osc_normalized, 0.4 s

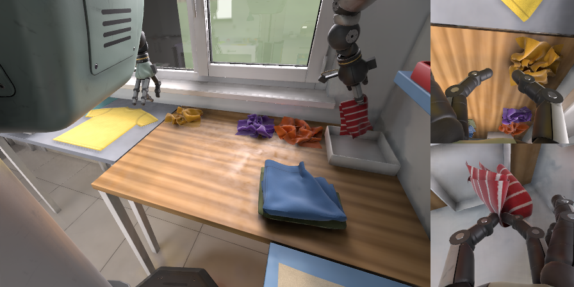R 502 -684 198, 8 -53 -84, 92 -28 26, 0, tips 0 -13 145, 23 78 145, 0 4 147, -23 84 143. L 659 94 162, -3 -10 -99, 96 -29 0, 28, tips 0 24 145, 23 -102 129, 0 -22 146, -23 -103 129. Base. Camera -160 -244 482, 81 8 -58, 6 -100 -5

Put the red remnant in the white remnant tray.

[0.116, -0.141, -0.085, 0.306, -0.105, 0.077, 1.00, 0.000, 0.000, 0.000, 0.000, 0.000, 0.000, 0.000, 0.000, 0.000, 0.000, 0.000, 0.000, 0.000, 0.000, 0.000, 0.000, 0.000, 0.000, 0.55, 0.000, 0.000, 0.000, 0.000, 0.000, 0.000, 0.000, 0.000, 0.000, 0.000, 0.000, 0.000, 0.000, 0.000, 0.000]
